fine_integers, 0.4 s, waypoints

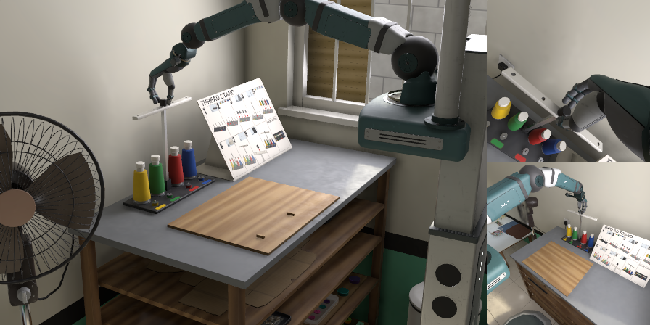R 839 -30 313, 0 0 -100, 100 -6 0, 28, tips 15 25 125, 24 69 125, 6 68 125. Base. Camera -328 1674 846, 43 -84 -34, -89 -46 0
83918,-3011,31329,-22866,-21513,-12,2846,1525,2489,12459,2361,6857,12520,596,6813,12503,0,0,0

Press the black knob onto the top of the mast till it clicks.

82800,-3027,33829,-22864,-21513,-11,4320,1526,1545,12462,2361,7807,12520,596,7809,12503,-21,0,0
